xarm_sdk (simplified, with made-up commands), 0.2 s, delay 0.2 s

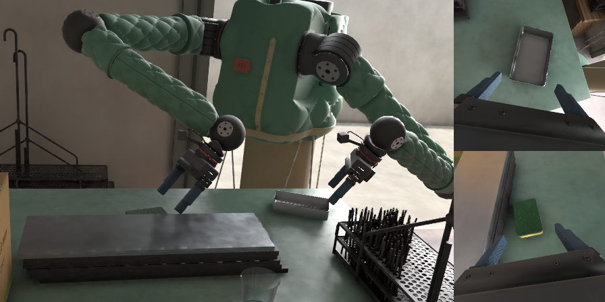R 711 116 816, 56 -33 -76, -50 -86 1, 100. L 381 405 821, 18 -49 -86, -94 -35 0, 110. Camera 1650 795 1331, -82 -47 -31, -52 85 10
right.set_servo_cartesian([711.1, 116.0, 815.7, 179.6, -40.6, -29.8])
right.set_gripper_position(774)
left.set_servo_cartesian([381.2, 405.0, 821.5, -180.0, -31.2, -69.6])
left.set_gripper_position(850)

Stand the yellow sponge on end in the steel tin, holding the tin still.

right.set_servo_cartesian([715.8, 112.4, 807.7, 179.6, -40.6, -29.8])
left.set_servo_cartesian([382.5, 399.7, 812.7, -180.0, -31.2, -69.6])
